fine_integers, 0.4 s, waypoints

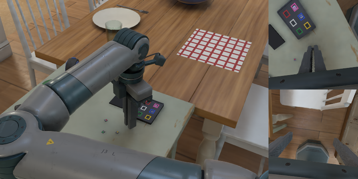R 672 80 199, 0 0 -100, 0 -100 0, 128. L 327 624 33, 0 0 -100, -45 -89 0, 7. Camera -208 339 666, 68 35 -64, 47 -88 2
67234,8021,19902,31391,2,-19,12800,32739,62395,3330,30539,-7240,42,688

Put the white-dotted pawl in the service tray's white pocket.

67268,8000,19872,31402,2,-13,12800,41101,62766,3376,31363,-1776,-15,0
